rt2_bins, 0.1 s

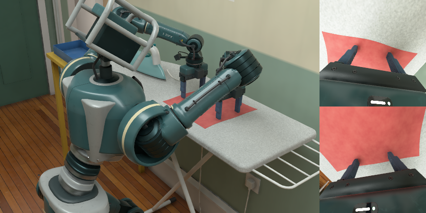R 488 -70 95, 0 0 -100, 100 -1 0, 84. L 487 140 95, -1 0 -100, 100 0 -1, 85. Base. Camera -472 -1015 809, 50 73 -46, 82 -57 0

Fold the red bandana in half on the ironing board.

0 128 128 127 128 128 128 61 128 128 126 128 128 128 58 128 128 128
